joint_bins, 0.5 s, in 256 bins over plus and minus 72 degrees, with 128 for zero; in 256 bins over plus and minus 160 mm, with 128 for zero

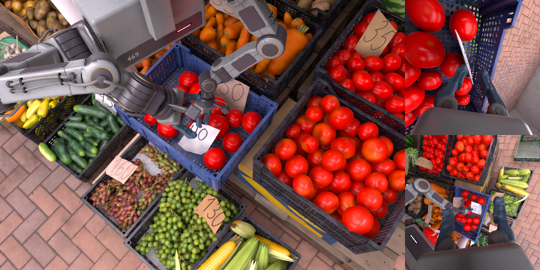R joints 143 42 66 124 42 -27 145, 341 -65 934, 20 53 -83, 72 -65 -24, 72. L joints 41 22 40 96 -23 45 131, 142 58 433, 27 -38 -89, 13 -90 42, 19. Torso joints 549. Base. Camera 698 -223 1671, -38 18 -91, 56 83 -6

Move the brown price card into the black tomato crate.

128 128 128 128 128 128 128 255 136 147 110 157 108 149 110 135 128 128 128 128
